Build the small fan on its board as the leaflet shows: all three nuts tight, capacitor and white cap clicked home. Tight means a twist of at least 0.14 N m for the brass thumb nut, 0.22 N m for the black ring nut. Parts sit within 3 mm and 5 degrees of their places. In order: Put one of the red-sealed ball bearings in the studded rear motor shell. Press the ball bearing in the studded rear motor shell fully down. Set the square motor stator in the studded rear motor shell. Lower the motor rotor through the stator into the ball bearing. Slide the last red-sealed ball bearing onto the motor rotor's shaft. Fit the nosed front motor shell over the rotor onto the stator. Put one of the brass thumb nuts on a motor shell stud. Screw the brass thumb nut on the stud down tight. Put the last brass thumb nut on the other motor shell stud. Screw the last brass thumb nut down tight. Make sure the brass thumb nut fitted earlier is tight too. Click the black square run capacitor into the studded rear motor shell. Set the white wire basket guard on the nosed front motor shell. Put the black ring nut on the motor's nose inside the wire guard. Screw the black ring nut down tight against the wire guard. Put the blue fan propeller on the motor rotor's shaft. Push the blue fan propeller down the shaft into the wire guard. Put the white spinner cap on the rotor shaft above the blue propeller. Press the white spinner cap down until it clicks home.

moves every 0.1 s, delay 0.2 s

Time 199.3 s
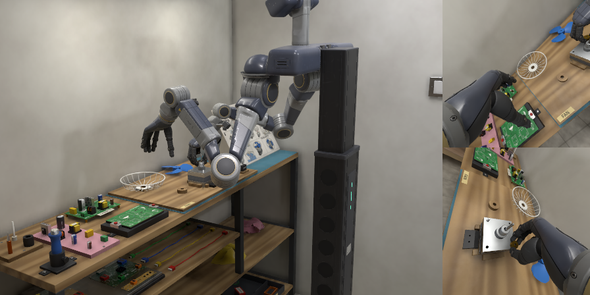C514 R475638751501600501403501475011t515535623i524560625m506561624r490540560l479541555e568611788 L445605675500600500571500430096t515509624i521398625m504398625r488397622l473400605e502607617

R500499500500555501500
R501499501501555501500r500501498l500501498e468499477
R501499501501555501500
R501498501501546501500
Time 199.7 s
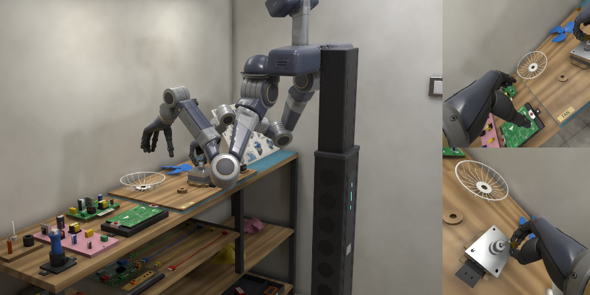C514 R475638750500600500416500554011t515534623i524560625m506560624r490541557l478541552e559614777 L445605675500600500571500430096t515509624i521398625m504398625r488397622l473400605e502607617

R501498500500525501500t502518494m500493497r500501499
hold
hold
hold
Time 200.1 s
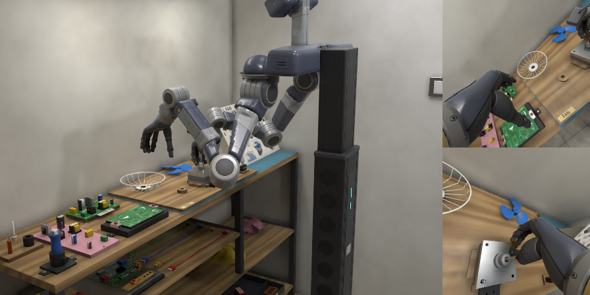C514 R475638750500600500447499585011t515534624i524560625m506560624r490542556l478541551e551613771 L445606675500600500571500430096t515509624i521398625m504398625r488397622l473400605e502607617

R501499501500498500500t501511496i499495498m500496498
R501499501500493500500t500502500i500499500m500499500
R501499501500474500500t500499500i500501500m500501500e518503515
R502500501500455499500t500498500i500503500m500503500
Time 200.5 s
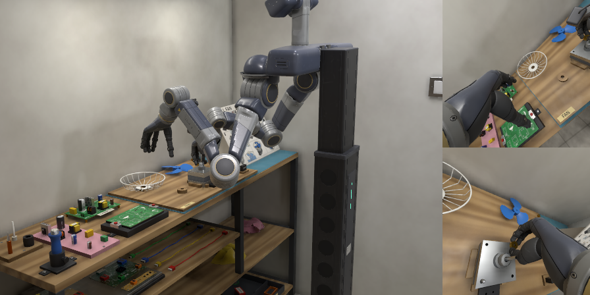C514 R475638750500600500444499583012t515534624i524560625m506560624r490542556l478541551e551613771 L445605675500600500571500430096t515509624i521398625m504398625r488397622l473400605e502607617

R502500501500448500500e535504524
R502500500500446500500
R501499499500445500500
R501499499499445500500t500499500r500499502l500499501
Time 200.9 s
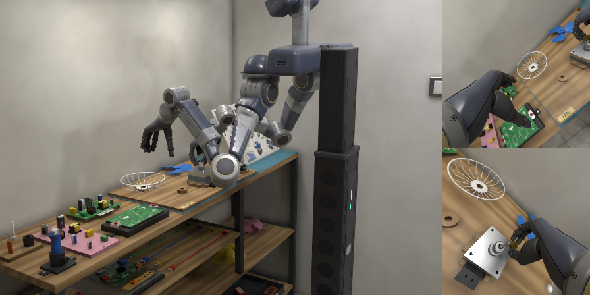C514 R475638751500600501405500532017t515531624i524563625m506563625r490542556l478541551e562614779 L445605676500600500571500430096t515509624i521398625m504398625r488397622l473400605e502607617

R501500500499446500500l500499502
R501500500499446500500t500498500i500501500m500501500r500497503l501498503
R501499500499446500500r500499505l501499504
R501498500499450500500t500503501i500498501m500497501r500500508l501499506
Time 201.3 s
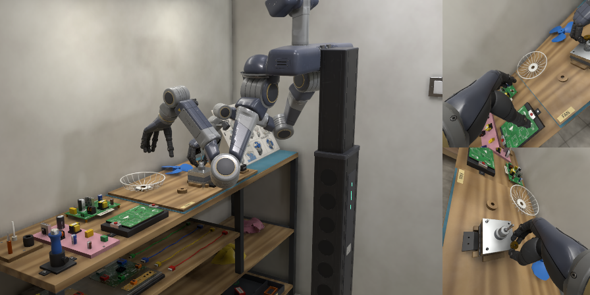C514 R475638751500600502418501442019t515530624i524564625m506564625r490540558l478540553e565606793 L445605676500600500571500430096t515509624i521398625m504398625r488397622l473400605e502607617

R500497499499470500500i500497501
R500498499499496500500t500501500i500498500m500499500l500500503e496495503
R502500500500523500500t500507498i499497499m500497499r499500500
R503500500500542500500t501514495i499495498m500495497r500500497l500500498
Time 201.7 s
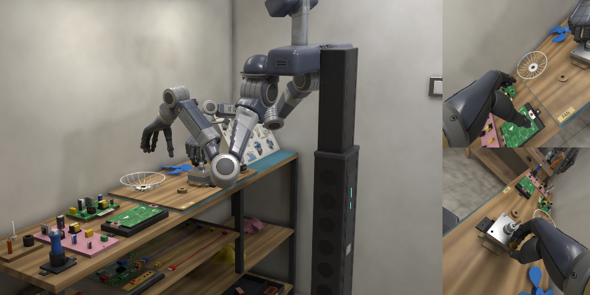C514 R475638751500600501452501412016t515531625i524562626m506562626r491540566l479539559e557600796 L445606676500600500571500430096t515509624i521398625m504398625r488397622l473400605e502607617

R502499499500550501500t502518494i499492498m500492497r500500497
R501499499500552501500t503519494i499491497m500490496r500500497l501500497
R500499499500553501500t503518494i498490497r500500497l501501497
R500499499500553501500t503517494i498491497r500500497
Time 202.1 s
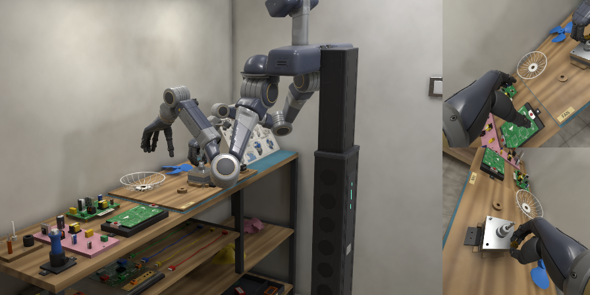C514 R475638751500600501406501466011t514535624i524560625m506561625r490540563l479539557e567609792 L445605676500600500571500430096t515509624i521398625m504398625r488397622l473400605e502607617

R501499500500554501500t503515495i498494498m499492497r500500497l500500498
R501499500501555500500t503512496i499495498m499494497r500500497l500500498e471502475
R501499501501555500500t503509498i499496499m499495498l500500498
R501498501501553500500t502507498i499496499m500496498
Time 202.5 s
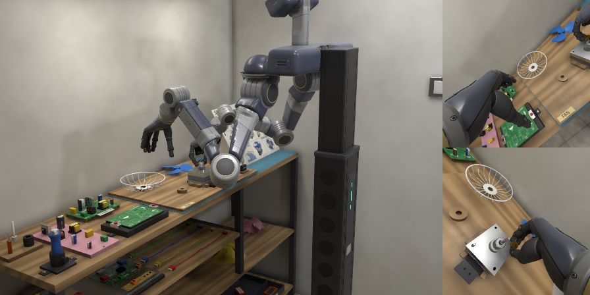C514 R475638750500600500407500536011t515535624i524561625m506561625r490540560l479540554e565614782 L445605675500600500571500430096t515509624i521398625m504398625r488397622l473400605e502607617

R501498500501534500500t500504499i500498500m500499500
R501499500501509500500t499500500i500501500m500501501r500500501l500500501
R502499501500481500500t500499500i500502500m500502500e512502513
R502500501499459500500t500498500i500503500m500503500
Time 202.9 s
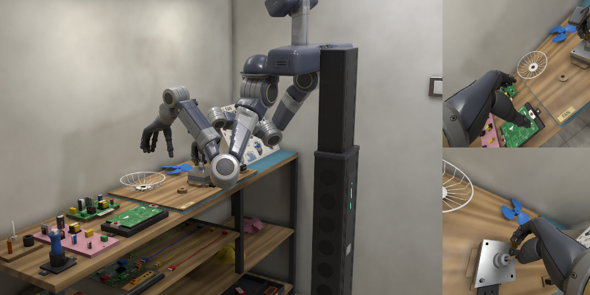C514 R475638750500600501444499583013t515533624i524561626m506561625r490540558l479540553e551612772 L445606675500600500571500430096t515509624i521398625m504398625r488397622l473400605e502607617

R502500501500448500500i500503500m500503500e536505525
R501499500500445500500i500501500
R501499499500445500500t500498500r500500502l500500502
R501499499500445500500e513485530
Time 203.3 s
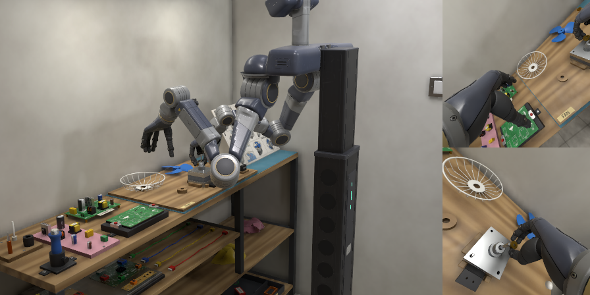C514 R475638751500600501406500535018t515531624i524564626m506564625r490540559l479540554e561614780 L445605676500600500571500430096t515509624i521398625m504398625r488397622l473400605e502607617

R501500500499446500500i500501500r500500502
R501500501499448500500t500499500r500500502l500500502
R501499501499448500500r500500502
R501499500499448500500t500501500i500499500m500499500r500500504l501499504
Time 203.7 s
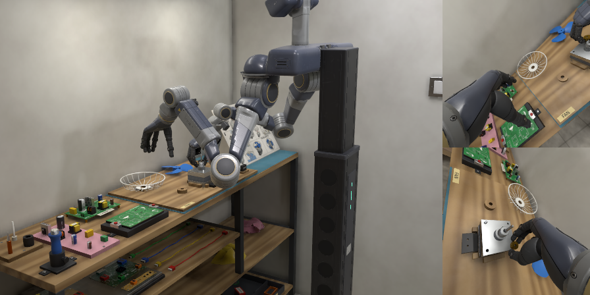C514 R475638751501600502410501456021t515529624i524565625m506565626r491540562l478540556e567608792 L445605675500600500571500430096t515509624i521398625m504398625r488397622l473400605e502607617

R500498499499463500500t500503499m500498499l501499503
R500498499499487500500t501510498i499495499m500495498r500501501l501500500
R502499500500513500500t502517495i499492498m500492497r500500497l500500497
R503500500500536500500t502520493i499491497m500492497l501500497
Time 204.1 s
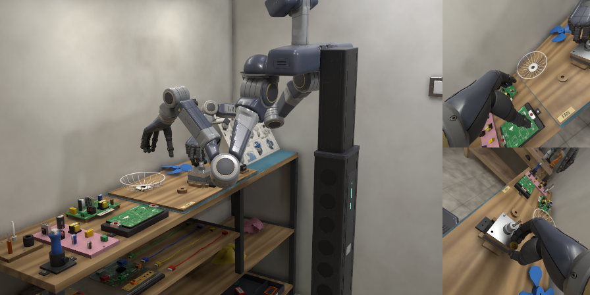C514 R475638751500600501453501412018t515531624i524564625m506563625r491540566l479539559e557598797 L445605676500600500571500430096t515509624i521398625m504398625r488397622l473400605e502607617

R502500499500548501500m500493497r499500497l501500497
R501499498500552501500i499491497m500491497r499500497
R501499498500553501500i498491497r500500497l500500498
R500499498500554501500t504517494r500501497l500500498
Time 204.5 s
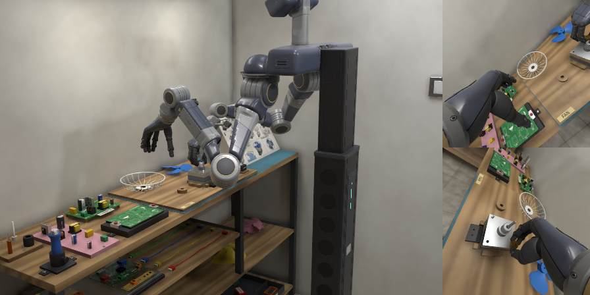C514 R475638751501600501409501458011t514535623i524561625m506561624r490540561l479539555e566607793 L445605676500600500571500430096t515509624i521398625m504398625r488397622l473400605e502607617

R500499499500555501500r500501497l500500498e487514473
R500499499500555502500
R500499500501555501500r500501498l500501498
R500499500501555501500e461494474
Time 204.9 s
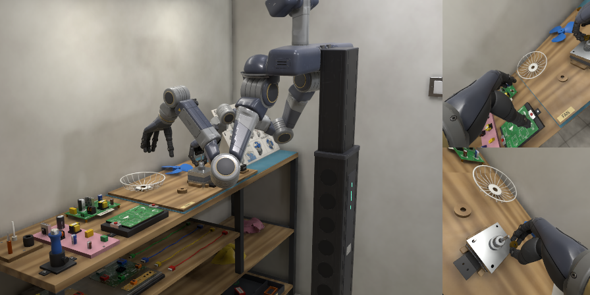C514 R475638751501600500404501528011t515535623i524561625m506560624r490541558l479539553e565612785 L445605675500600500571500430096t515509624i521398625m504398625r488397622l473400605e502607617

R501498500501545501500
R501498500501523501500m500493497r499501499l500501499
R501498501500507501500
R501498501
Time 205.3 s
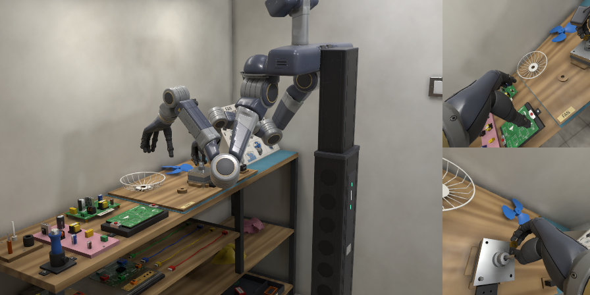C514 R475638750500600501445500583011t515535623i524561625m506560624r490541557l478540551e551612773 L445606675500600500571500430096t515509624i521398625m504398625r488397622l473400605e502607617

hold
R501499501500499500500t501510497i499495498m500496498
R501499501500497500500t500501500i500499500m500499500
R501499501500486500500t500499500i500501500m500501500
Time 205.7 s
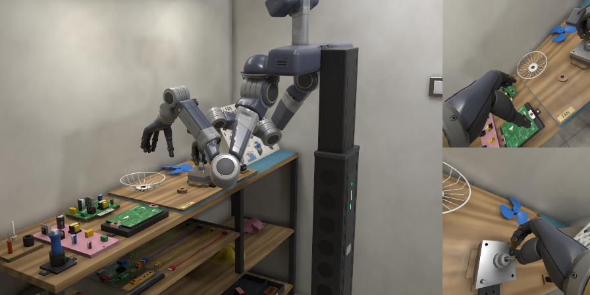C514 R475638750500600500446500584011t515534623i524561625m506560624r490542556l478541551e550611772 L445605675500600500571500430096t515509624i521398625m504398625r488397622l473400605e502607617

R501499500500466500500t500498500i500503500m500503500e523505519
R501500500500452500500
R502500500500447500500i500501500e534502526
R502499500500446500500i500499500
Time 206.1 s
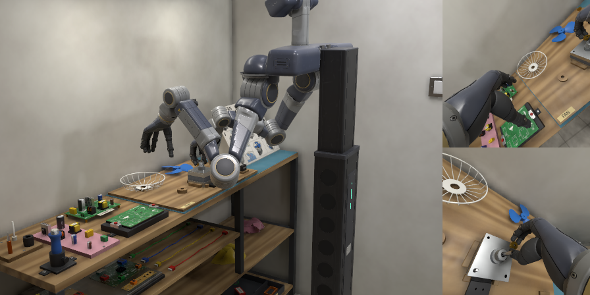C514 R475638750500600501420500560016t516531624i524563625m506562625r490542556l478541551e555613777 L445605675500600500571500430096t515509624i521398625m504398625r488397622l473400605e502607617

R501499500500445500500i500499500r500500501l500500501
R501500500499446500500t500499500i500500501m500501500r500500503l500500502
R501500500499448500500i500501500l500500502
R501500500499448499500t500498500i500501500r500500503l500500503
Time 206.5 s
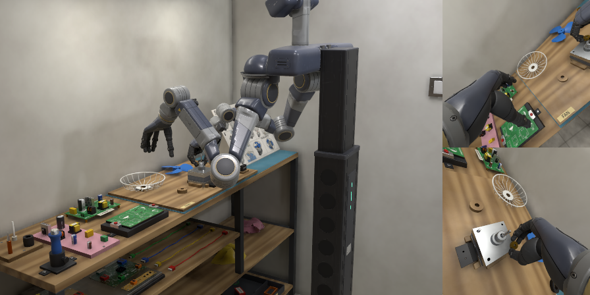C514 R475638750500600502402501482017t515531624i524563625m506563625r490542557l478541551e566611788 L445605676500600500571500430096t515509624i521398625m504398625r488397622l473400605e502607617

R501499501500448499500r500500503l501498504
R501498500499455500500t500503501i500497501m500496501r500498507l501498506
Rt500504499i500499500m500499500r500499505e485487503
R501499499499502500500t501512497i499495498m500496498r500500501l501500500
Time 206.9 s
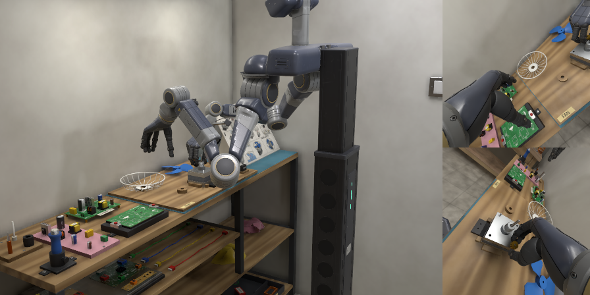C514 R475638751500600502443502418019t515530624i524564625m506564625r490542561l478540556e561600798 L445605676500600500571500430096t515509624i521398625m504398625r488397622l473400605e502607617

R502500500500526500500t502519494i499491497m499492497r500500497l501501497
R502500499500542500500t502521493i499491497m499491497r500500497
R502499499500548501500t502519493r500500497l501501498
R501499499500550501500i498492497m500491496r500500497l500500498
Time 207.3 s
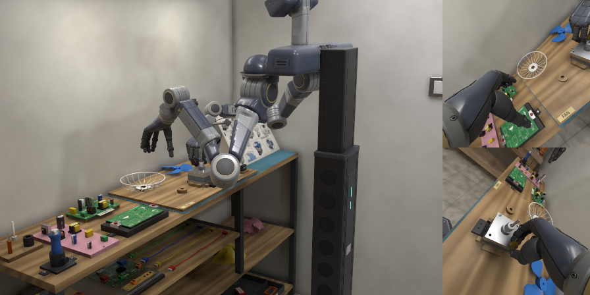C514 R475638751501600501431501427012t515534624i524560624m506561624r490541563l479540557e561599798 L445605676500600500571500430096t515509624i521398625m504398625r488397622l473400605e502607617

R500499499500552501500m500490496l500500498
R500499500501553501500r500501497l500500498
R500499500501554501500e481512472
R500499501500555501500t503518493m500491496r500501497l500501498
